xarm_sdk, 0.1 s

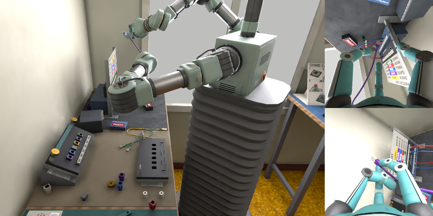R 589 144 469, 92 -1 -38, -38 5 -92, 16, tips 0 28 100, 8 4 146, -8 5 147. L 488 231 223, 62 -21 -75, 27 96 -5, 58, tips 0 54 147, 24 -14 147, -25 -14 147. Base. Camera -264 996 697, 51 -72 -48, -80 -60 5
right.set_servo_cartesian([589.2, 143.9, 468.7, -112.4, 2.2, -91.7])
right.set_gripper_position(93)
right.move_thumb(0.0, 27.7, 99.6)
right.move_index(8.4, 4.5, 146.5)
right.move_middle(-8.4, 5.5, 146.9)
left.set_servo_cartesian([488.3, 230.7, 222.7, -176.2, 40.9, 167.0])
left.set_gripper_position(347)
left.move_thumb(0.0, 54.3, 146.7)
left.move_index(24.3, -13.9, 146.7)
left.move_middle(-24.7, -14.5, 146.9)
base.move(0.0, 0.0, 0.0)

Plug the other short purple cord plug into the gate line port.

right.set_servo_cartesian([589.2, 144.0, 468.6, -112.4, 2.2, -91.6])
right.set_gripper_position(110)
right.move_thumb(0.0, 27.8, 100.1)
right.move_index(-11.8, 3.3, 135.9)
right.move_middle(11.8, 3.7, 136.3)
left.set_servo_cartesian([489.3, 227.0, 224.9, -166.3, 38.1, 182.9])
left.set_gripper_position(346)
left.move_thumb(0.0, 54.3, 146.8)
left.move_index(24.3, -13.7, 146.7)
left.move_middle(-25.0, -14.2, 146.5)
base.move(0.0, -0.1, 0.0)
